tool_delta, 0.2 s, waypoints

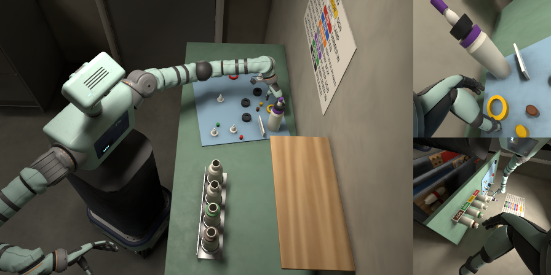R -305 1058 241, 76 53 -37, 44 0 90, 81, tips 13 -10 103, 18 89 104, 3 90 105. L 327 1245 1029, -1 100 0, -69 0 72, 65, tips 13 0 105, 20 -78 106, 6 -78 105. Base. Camera 1306, 0 83 55, 100 0 0

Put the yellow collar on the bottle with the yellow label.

R500500500t500500500i500500500m500500500 L499499501500500500501t500500500i500500500m500500500 B500500500
